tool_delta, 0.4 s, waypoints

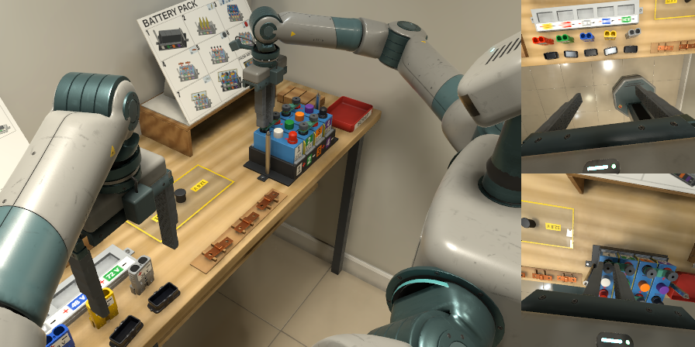R 14 669 1081, 0 100 0, 59 0 81, 24. L -169 511 431, 0 100 0, 53 0 85, 128. Base. Camera 803, 0 62 79, 100 0 0

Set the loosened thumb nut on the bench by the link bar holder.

R500500498500500439477 L500500500 B500500500
